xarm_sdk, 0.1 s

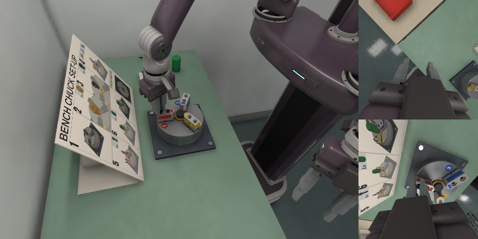R 510 -67 127, 0 1 -100, -93 -36 -1, 12. L 337 348 229, 31 17 -94, 49 -87 1, 48. Base. Camera 633 372 624, -26 -58 -77, -93 37 4
right.set_servo_cartesian([509.5, -67.2, 126.8, -179.7, 0.3, -69.0])
right.set_gripper_position(108)
left.set_servo_cartesian([336.6, 348.1, 229.4, 179.7, -20.3, 29.6])
left.set_gripper_position(433)
base.move(0.0, 0.0, 0.0)

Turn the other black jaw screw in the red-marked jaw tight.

right.set_servo_cartesian([510.9, -67.3, 128.0, -179.8, 0.2, -60.5])
right.set_gripper_position(235)
left.set_servo_cartesian([336.6, 347.8, 229.5, 179.7, -20.4, 29.6])
